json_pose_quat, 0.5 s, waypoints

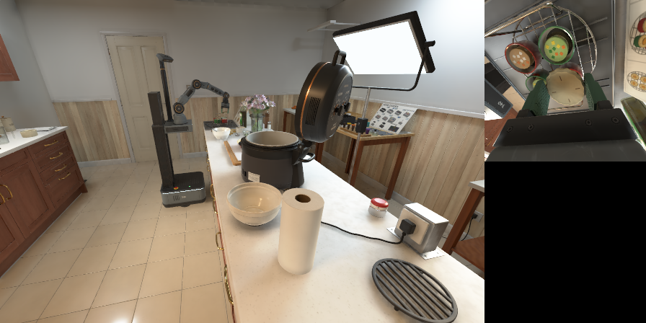R 569 65 144, -9 8 -99, 98 -16 -10, 60. Base. Camera 204 -2320 545, 21 89 -40, 97 -24 -1
{"arm": {"position": [0.569, 0.065, 0.144], "rotation": [0.060, -0.762, -0.645, 0.006], "gripper": 0.060}, "base": [0.000, 0.000, 0.000]}

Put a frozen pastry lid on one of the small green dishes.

{"arm": {"position": [0.559, 0.118, 0.123], "rotation": [0.070, -0.762, -0.644, 0.009], "gripper": 0.058}}
